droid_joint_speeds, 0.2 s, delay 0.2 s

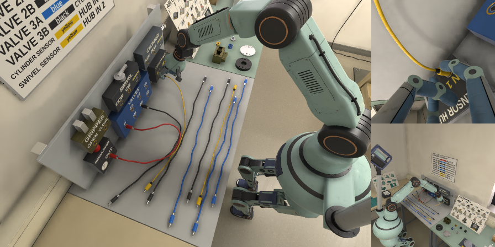R joints 19 37 84 24 28 -38, 623 -191 66, 42 0 -91, 91 0 42, 31, tips 0 28 102, 18 11 147, -19 11 147. Torso joints 216. Base. Camera 312 435 787, 17 -49 -86, -94 -34 1

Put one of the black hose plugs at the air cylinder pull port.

[-0.04, -0.25, 0.28, -0.57, -0.13, 1.10, 0.78, 0.000, 0.000, 0.000, 0.000, 0.000, 0.000, 0.000, 0.000, 0.000, 0.000, 0.000, 0.000, 0.00]
